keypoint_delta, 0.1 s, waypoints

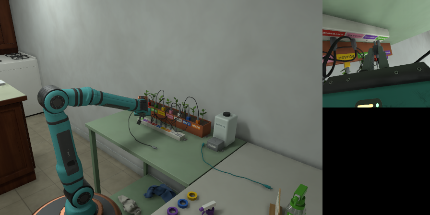R -120 731 1667, -1 61 79, -100 0 -1, 12. Base. Camera 816, 0 37 93, 100 -1 0

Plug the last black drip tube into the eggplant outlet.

R495523507538475507563475517 B501500500
